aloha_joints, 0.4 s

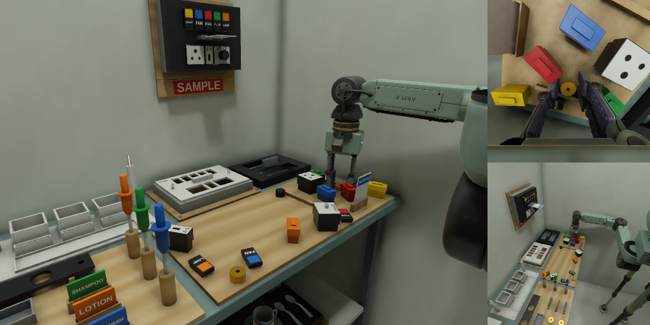R joints 84 96 -86 100 -83 93 -100, 656 -280 29, 0 0 -100, 89 46 0, 33. Torso joints 613. Base. Camera 174 327 343, 80 -50 -32, -54 -84 -1
[1.459, 1.674, -1.497, 1.745, -1.453, 1.621, -1.750, 0.27, 0.613, 0.000, 0.000, 0.000]

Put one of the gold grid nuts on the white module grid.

[1.460, 1.676, -1.498, 1.752, -1.459, 1.618, -1.745, 0.14, 0.613, 0.000, 0.000, 0.000]
